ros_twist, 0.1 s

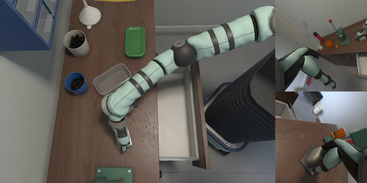R 662 -364 832, 17 -9 -98, 48 88 0, 50, tips 12 6 105, 18 69 106, 4 68 106. L 467 -26 1212, 0 0 -100, -100 0 0, 81, tips 13 10 103, 18 -89 104, 3 -90 105. Camera 637 -266 1590, -20 -25 -95, -71 70 -4

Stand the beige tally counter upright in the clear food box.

right_twist: {linear: {x: 0.000, y: 0.000, z: 0.000}, angular: {x: 0.00, y: 0.00, z: 0.00}}
right_gripper: {position: 0.025}
right_thumb: {thumb_x: 0.015, thumb_y: 0.174, thumb_z: -0.035}
right_index: {index_x: 0.000, index_y: -0.107, index_z: -0.016}
right_middle: {middle_x: 0.000, middle_y: -0.055, middle_z: -0.014}
left_twist: {linear: {x: 0.000, y: 0.000, z: 0.000}, angular: {x: 0.00, y: 0.00, z: 0.00}}
left_gripper: {position: 0.081}
left_thumb: {thumb_x: 0.000, thumb_y: 0.000, thumb_z: 0.000}
left_index: {index_x: 0.000, index_y: 0.000, index_z: 0.000}
left_middle: {middle_x: 0.000, middle_y: 0.000, middle_z: 0.000}
